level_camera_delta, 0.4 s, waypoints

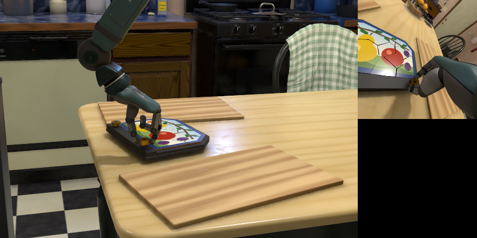R -75 401 1134, 0 100 0, 100 0 -6, 10, tips 16 29 124, 16 64 125, 6 45 63. Base. Camera 1198, 1 29 96, 100 -2 0

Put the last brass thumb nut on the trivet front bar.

R503501501500500500490t501510497i501492498m500500500 B500500500
